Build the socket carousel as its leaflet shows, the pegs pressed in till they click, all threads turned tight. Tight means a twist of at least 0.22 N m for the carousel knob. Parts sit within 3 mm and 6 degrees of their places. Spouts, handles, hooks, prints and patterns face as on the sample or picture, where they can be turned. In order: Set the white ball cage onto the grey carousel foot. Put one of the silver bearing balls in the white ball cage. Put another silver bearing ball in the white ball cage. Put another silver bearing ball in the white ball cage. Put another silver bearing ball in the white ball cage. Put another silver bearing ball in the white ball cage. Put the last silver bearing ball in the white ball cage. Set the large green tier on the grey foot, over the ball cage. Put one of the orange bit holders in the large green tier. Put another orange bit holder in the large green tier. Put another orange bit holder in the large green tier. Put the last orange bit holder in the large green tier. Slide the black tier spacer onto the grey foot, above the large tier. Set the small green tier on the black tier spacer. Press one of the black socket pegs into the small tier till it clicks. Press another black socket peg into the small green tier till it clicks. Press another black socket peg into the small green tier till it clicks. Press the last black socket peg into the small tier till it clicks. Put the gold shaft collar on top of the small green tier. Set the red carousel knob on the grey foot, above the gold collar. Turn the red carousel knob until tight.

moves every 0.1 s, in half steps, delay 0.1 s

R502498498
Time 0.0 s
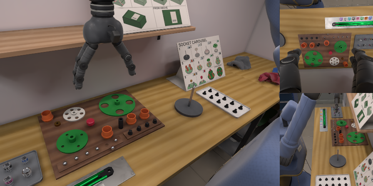C534 R476566374499600500412499453153t500408677i515590678m485590678e591482390

B497502500
B490506500
B481513500
B471520500
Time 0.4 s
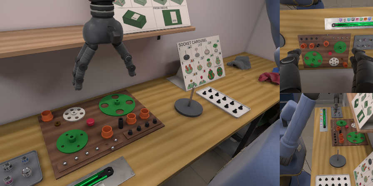C534 R476566370499600500412499453153t500408677i515590678m485590678e590482385

B462526500
B455530500
B450533500
B446536500
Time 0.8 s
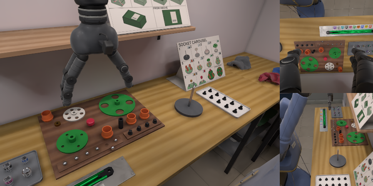C534 R473566347499600500412499453153t500408677i515590678m485590678e588482364

B444537500
B444537500
B446536500
B450534500
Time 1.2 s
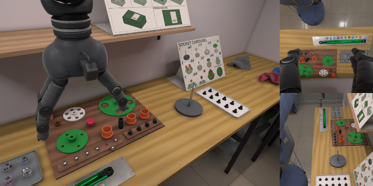C534 R470566319499600500412499453153t500408677i515590678m485590678e585482335

B456530500
B462526500
B470520500
B480513500
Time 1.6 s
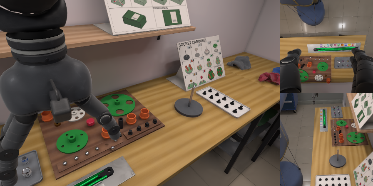C534 R468566299499600500412500453153t500408677i515590678m485590678e583482316

R502498502 B490506500
hold
hold
hold
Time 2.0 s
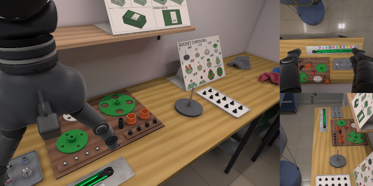C534 R468566297499600500412499453153t500408677i515590678m485590678e582482313

hold
hold
hold
hold
